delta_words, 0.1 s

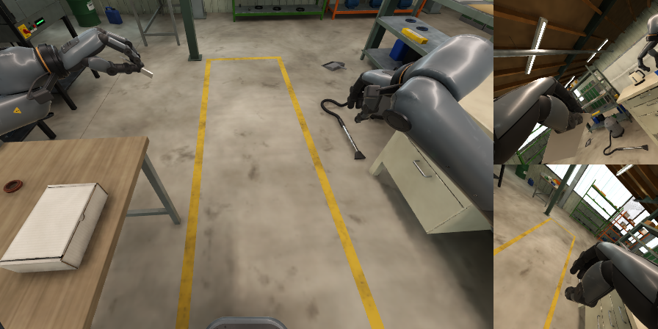R 267 314 434, 0 98 21, 1 -21 98, 26, tips 17 26 124, 25 68 124, 6 69 124, -15 69 121. L -265 241 510, 63 64 44, -53 77 -36, 0, tips 17 -43 123, 24 -55 124, 6 -53 124, -13 -51 120. Base. Head 0 50. Camera 1465, 0 77 64, 100 0 0

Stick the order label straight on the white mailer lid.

R right 0t500500500i500500500m500500500r500500500 L right 0t502482492i499514493m500508495r500502499 B563500498
